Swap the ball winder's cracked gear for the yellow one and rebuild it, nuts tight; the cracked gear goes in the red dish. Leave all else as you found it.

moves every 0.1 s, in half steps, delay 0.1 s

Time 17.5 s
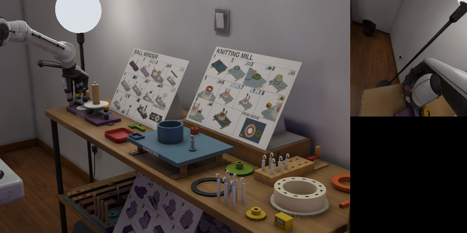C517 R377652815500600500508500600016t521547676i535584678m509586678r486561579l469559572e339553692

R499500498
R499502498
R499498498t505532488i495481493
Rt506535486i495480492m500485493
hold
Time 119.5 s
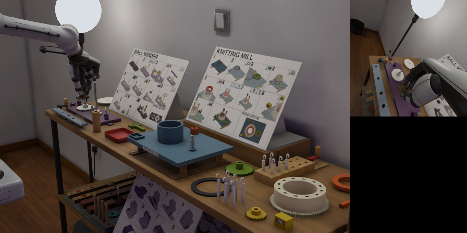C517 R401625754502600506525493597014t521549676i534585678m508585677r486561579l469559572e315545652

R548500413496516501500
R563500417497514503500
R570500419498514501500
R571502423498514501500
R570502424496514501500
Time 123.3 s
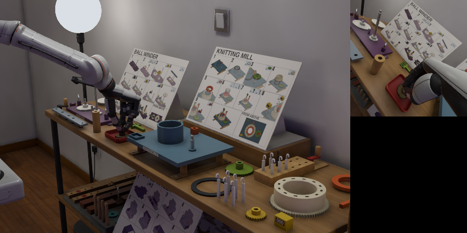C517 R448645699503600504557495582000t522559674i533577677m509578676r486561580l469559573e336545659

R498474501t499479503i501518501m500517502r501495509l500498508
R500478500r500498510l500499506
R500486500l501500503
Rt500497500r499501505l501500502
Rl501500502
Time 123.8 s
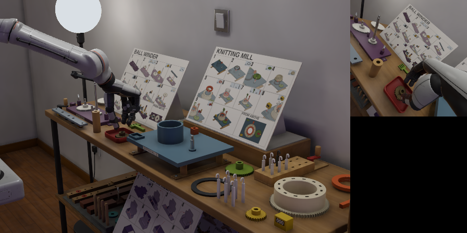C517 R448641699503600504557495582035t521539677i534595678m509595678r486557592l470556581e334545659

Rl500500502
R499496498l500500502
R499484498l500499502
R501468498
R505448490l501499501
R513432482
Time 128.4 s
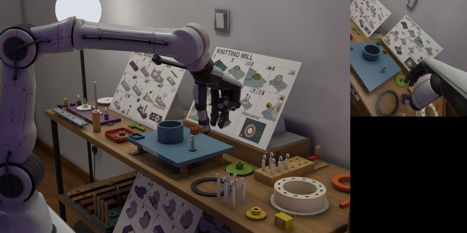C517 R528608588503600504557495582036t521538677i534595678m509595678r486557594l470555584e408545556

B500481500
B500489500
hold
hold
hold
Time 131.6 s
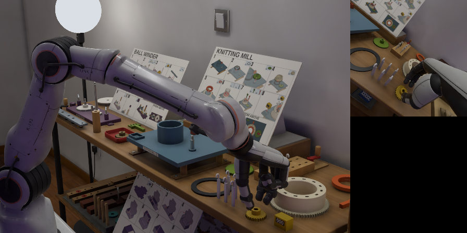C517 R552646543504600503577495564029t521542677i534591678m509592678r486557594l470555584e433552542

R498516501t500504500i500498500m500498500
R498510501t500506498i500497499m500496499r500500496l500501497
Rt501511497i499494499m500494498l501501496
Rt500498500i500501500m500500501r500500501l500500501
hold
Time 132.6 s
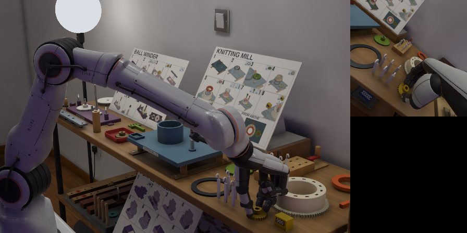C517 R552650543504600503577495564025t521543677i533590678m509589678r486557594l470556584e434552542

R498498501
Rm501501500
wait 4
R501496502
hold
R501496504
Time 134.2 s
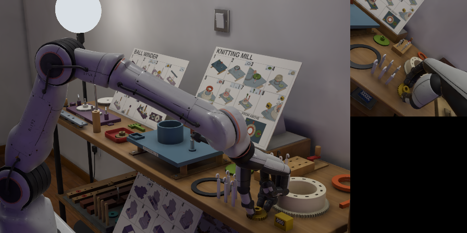C517 R553650544504600503577495564025t521543677i533590678m509590678r486557594l470556584e434553542

hold
Rt500505500i500494500m499494500
Rt500499500i500497500m499494500
R498500501t500502499i500498499m500498499
Rt500507498i500497499m500498499r500500498l500500498
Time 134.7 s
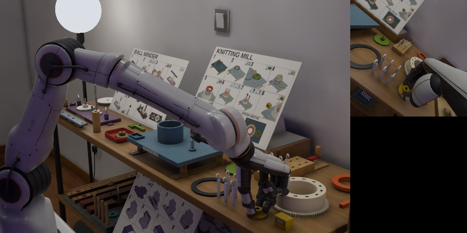C517 R553650544504600503577495564017t521545677i534584678m509582678r486557594l470556584e434553542

Rt501513497i499496498m500498498r500500496l501500496
R498500501t501511497r500500496
Ri499495498m500496498r500500496l501501496
Rr500500496l501501496
Ri499494499r500501496
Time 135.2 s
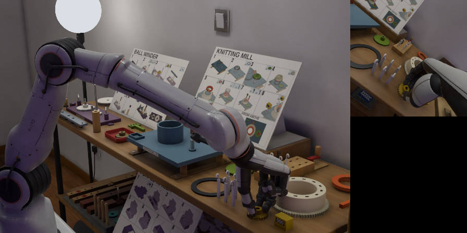C517 R553650544504600503577495564015t521547676i534585678m509583678r486557588l470556579e434553542

Rt501510498r500501496l500501497
Rr500501496l500501497
Rt501512497i499494498r500501496l500501497
Rr500501496l500501497
R498498501
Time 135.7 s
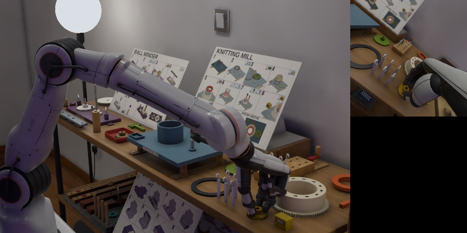C517 R553650544504600503577495564015t521548677i534584678m509583678r486558582l470558574e434553542

R498494501r499502498l500501498
R500490500
R500482500
R498476501r500502499
R498468501
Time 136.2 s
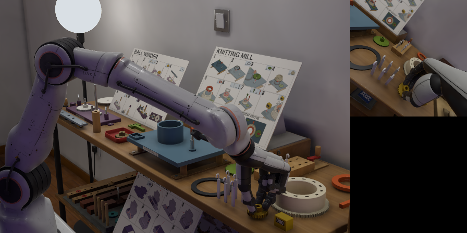C517 R553647544504600503577495564015t521548677i534584678m509583678r486560580l469559572e433552542

R498454501
R498432501
R500414500
R498406501
R498406501
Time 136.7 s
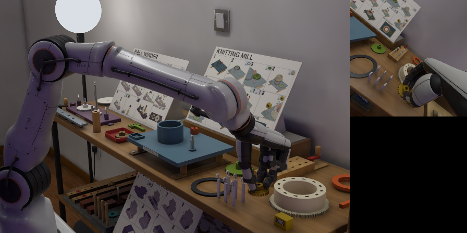C517 R553628544505600503577494564015t521548677i534584678m509583678r486561579l469559572e429550544

R498410499
R499424498
R500446500501502502500
R500470500
R498488501
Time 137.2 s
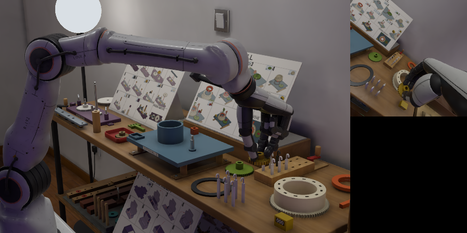C517 R553611544504600503577495563015t521548677i534584678m509583678r486561579l469559572e428550544

R498496501
hold
hold
B500502500
B500507500
Rt503512497 B500516500
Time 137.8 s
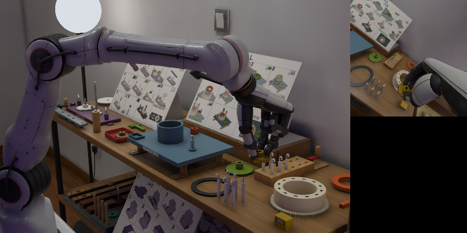C517 R552610544503600504577495563015t521548677i534584678m509583678r486561579l469559572e428550545

B500525500
B500532500
B501539500
B501546500
B501552500
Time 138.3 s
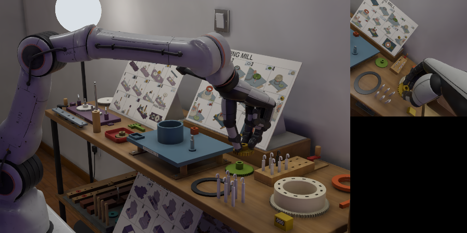C517 R542610560503600504577495563015t522548677i534585678m509583678r486561579l469559572e417550560

B500557500
B500561500
B501566500
B501569500
B501570500
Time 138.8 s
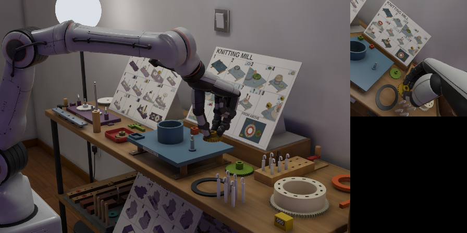C517 R522610589504600504577495563015t522548677i534585678m509583678r486561579l469559572e398550589

B501570500
B501568500
B500567500
B500565500
B501561500
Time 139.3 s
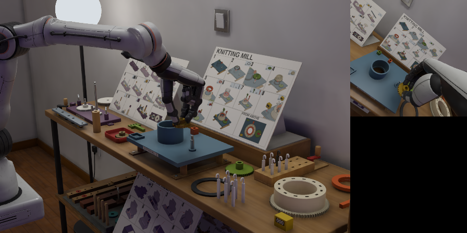C517 R501610620504600503577495563015t522548677i534585678m509583678r486561579l469559572e376550620

B501557500
B501552500
B500546500
B500539500
B500532500
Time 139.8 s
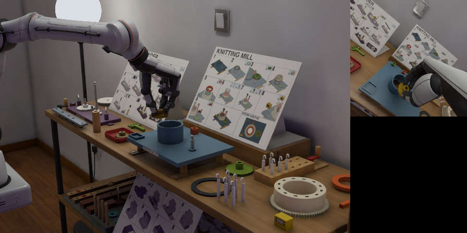C517 R485610642504600503577495563015t522548677i534585678m509583678r486561579l469559572e361550642

B501524500
B500516500
Rt501511497i498492498m500497499 B500508500
hold
hold
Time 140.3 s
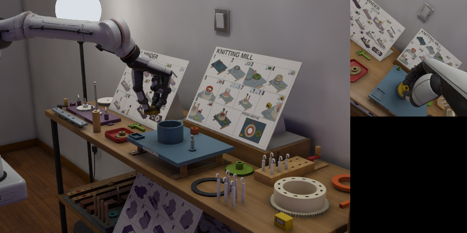C517 R481610649504600503577495563015t521548677i534585678m509583678r486561579l469559572e356550649

hold
hold
R486500517500498500500
R472502533500494500500
R456502556500490500500
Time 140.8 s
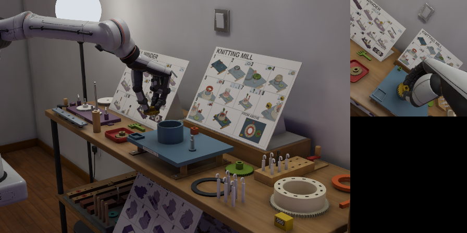C517 R478611652503600504576495565015t521548677i533585679m509583678r486561579l469559572e354549650

R443504575500488500500
R435506583500488500500
R431508586500486500500
R431508586500486500500
R431506586501486502500
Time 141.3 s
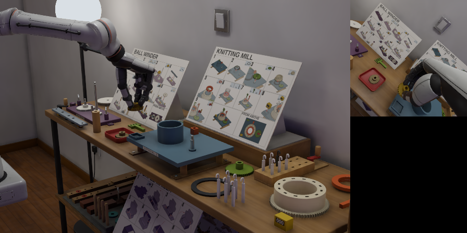C517 R461613674504600503568495573014t521548677i533585679m509583678r486561579l469559572e337545656

R432506588502486501500
R433506586502486501500
R433506586502486501500
R433508586501484502500
R433508586501484502500
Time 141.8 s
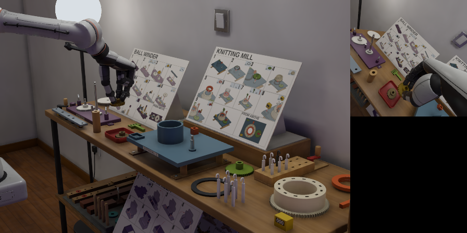C517 R442615698503600503557495582014t521548677i533585679m509583678r486561579l469559572e323545657

R433508586502486501500
R434506588502486501500
R433506586502486501500
R434506588502486501500
R434508588502486501500
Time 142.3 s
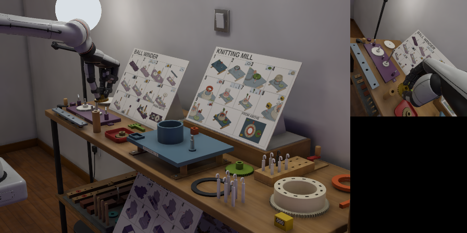C517 R424618722503600503546496589014t521548677i533585679m509583678r486561579l469559572e315545653

R433508586502486501500
R431508586504486501500
R434506588504486501500
R438506589502484501500
R449506590502484501500
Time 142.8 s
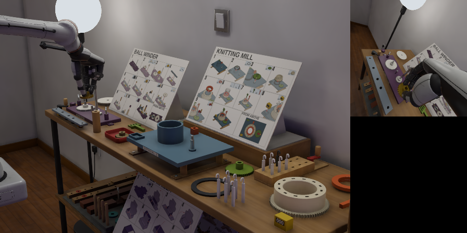C517 R405620746502600503533496594014t521548677i533585679m509583678r486561579l469559572e316545649

R466506591504482501500
R500504594504480501500
R531508591502480501500
R537528570502482501500
R531548549504488501500
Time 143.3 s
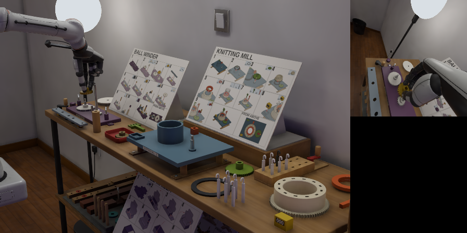C517 R406624770501600503516497599014t521548677i533585679m509583678r486561579l469559572e332545662

R517550524506494500500
R509542508
R504524499
hold
hold
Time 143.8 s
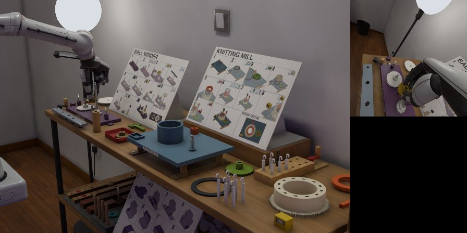C517 R408633774500600505513495599014t521548677i533585679m509583678r486561579l469559572e337546667

R499498498
hold
hold
hold
R501498498
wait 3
R498504499
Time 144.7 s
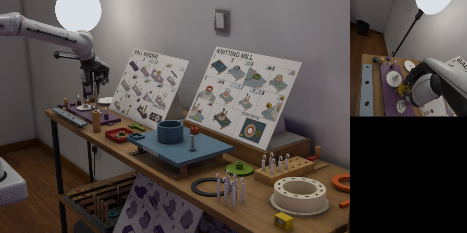C517 R408633774501600505513495599014t521548677i533585679m509583678r486561579l469559572e337546666

R497512497
R495516497
R498514499
R498510499
R499506498
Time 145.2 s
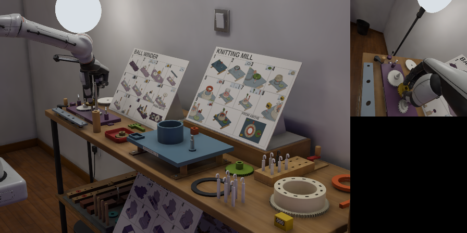C517 R408637774500600505513495599014t521548677i533585679m509583678r486561579l469559572e337546667

R499504498
R499504498
hold
hold
hold
R500516500
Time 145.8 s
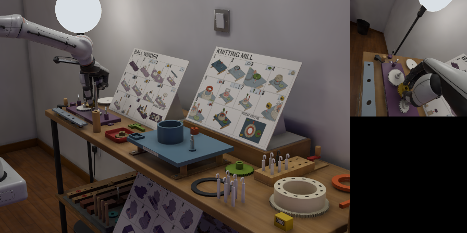C517 R407638774501600505513495599014t521548677i533585679m509583678r486561579l469559572e337546667

R500532500
R499536498
R499526498
R499512498
R499502498
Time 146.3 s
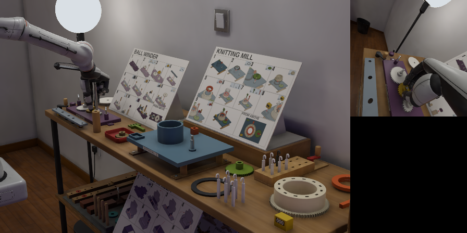C517 R408645774500600505513495599014t521548677i533584679m509583678r486561579l469559572e339546669

hold
hold
Rt501506499i499496499m500499500
Rt500499500i500499500m500499500
Ri500501500m500501500
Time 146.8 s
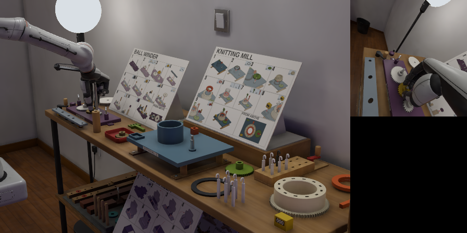C517 R408646774500600505513495599015t521548677i534585679m509583678r486561579l469559572e339546669

Rt500498500i500502500m500502500
Rt500498500i500502500m500503500
Rt500497500i500503500m500503500
Rt500497500i500504500m500505500r500497504l501498505
Ri500503500r500496505l500498504
Rr500497510l501497508
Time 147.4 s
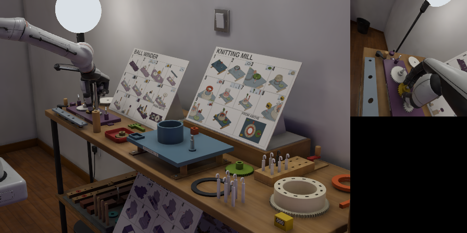C517 R408646774501600505513495599024t521543677i534590679m509588678r486560582l469558574e339546669

Ri500500499l500499505
R499488498t500496500i500503499m500504500r500499505
R499470498t500491500i500509500m500509500r500500503l500500502
R498446499500502500500i500509500r500500503l501499503
R497424497r500500503l501499503
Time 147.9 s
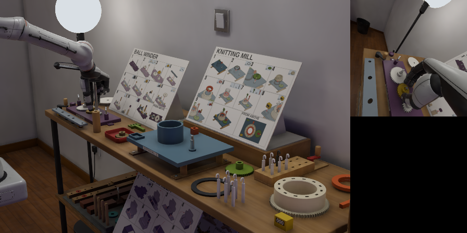C517 R407641774501600505513495599037t521537677i534596678m509596678r486557591l469556581e337546667

R490424495498508501500l501500503
R481446491498518501500
R469470488498526501500
R463488486498532501500
R458498485498536501500
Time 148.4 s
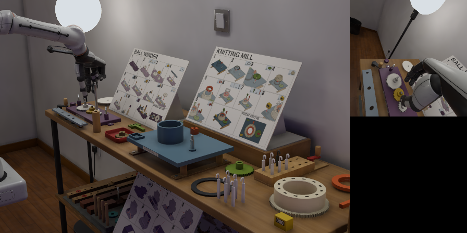C517 R402627772501600504529496596044t521534677i534599678m509599678r486557593l470556585e328545659

R456502484496538501500
R458500483496538501500
R460500484496536499500
R458500485496536499500
R458500485496536501500
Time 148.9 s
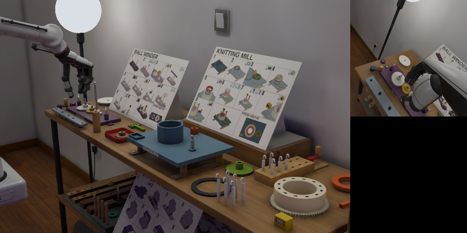C517 R391628767500600502561498579044t521534677i534599678m509599678r486557593l470556585e322545648

R463506486498534501500
R467516487496530501500
R472534489496524501500
R483560492498516499500
R491570496498508501500
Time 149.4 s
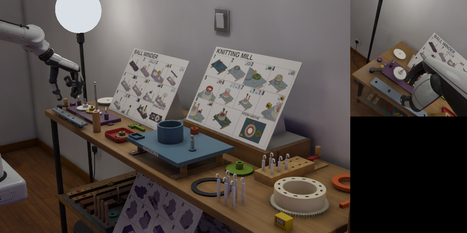C517 R382633764500600501581499559044t521534677i534599678m509599678r486557593l470556585e323545646

R496558499
R499536498
R501516496
hold
hold
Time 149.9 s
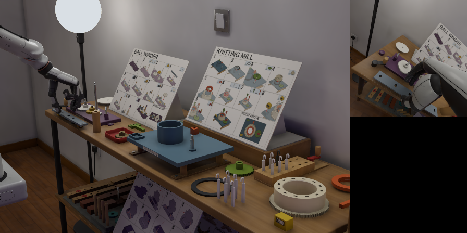C517 R381645764500600500582500558044t521534677i534599678m509599678r486557593l470556585e324545649

hold
R499510498t501503500i500499500m500499500
R498520499500498500500t501507499i500498500m500497499r500500499l500500499
R498526499t501502500i500499500m500499500r500500501l501500500
R499524498t500499500i500498500l501500500
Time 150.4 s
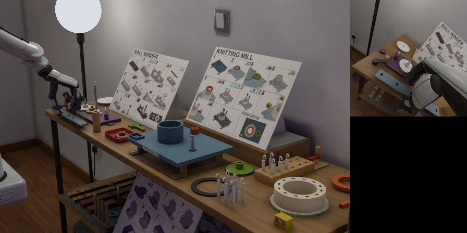C517 R380648764500600500581500558038t522539676i534598678m509597678r486557593l470556584e324545650

R499516498i500499500r500500501l500500501
hold
hold
Rt500503500i500497500m500497500
Rt500505500i500495500m500494500
Rt500505500
